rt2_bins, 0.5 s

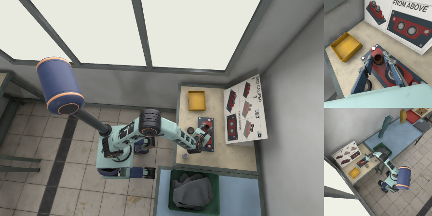R 611 141 79, 46 57 -68, 77 -63 -1, 37. Camera 353 -155 1212, -4 37 -93, 100 -3 -5

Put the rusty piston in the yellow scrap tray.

0 127 131 156 128 128 129 207
